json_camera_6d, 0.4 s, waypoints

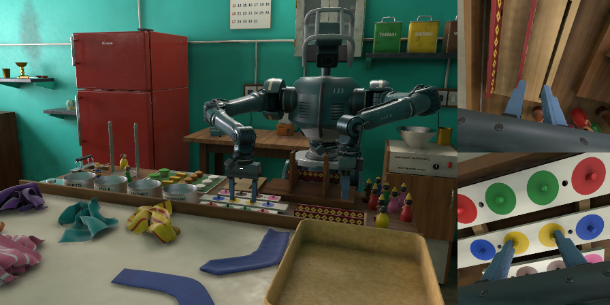R 47 150 1312, 0 98 22, -94 -8 34, 65. L 357 125 1205, -1 98 21, 34 -20 92, 26. Base. Camera 475, 1 -98 -22
{"right": {"position": [0.047, 0.150, 1.312], "rotation": [-0.346, 0.202, -0.916, -0.938, -0.079, 0.337], "gripper": 0.065}, "left": {"position": [0.357, 0.125, 1.205], "rotation": [-0.941, -0.081, 0.328, 0.337, -0.198, 0.920], "gripper": 0.026}, "base": [0.000, 0.000, 0.000]}

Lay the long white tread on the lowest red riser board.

{"right": {"position": [0.109, 0.006, 1.322], "rotation": [-0.346, 0.203, -0.916, -0.938, -0.079, 0.337], "gripper": 0.055}, "left": {"position": [0.357, 0.125, 1.205], "rotation": [-0.941, -0.083, 0.327, 0.337, -0.197, 0.921], "gripper": 0.026}, "base": [0.000, 0.000, -0.001]}
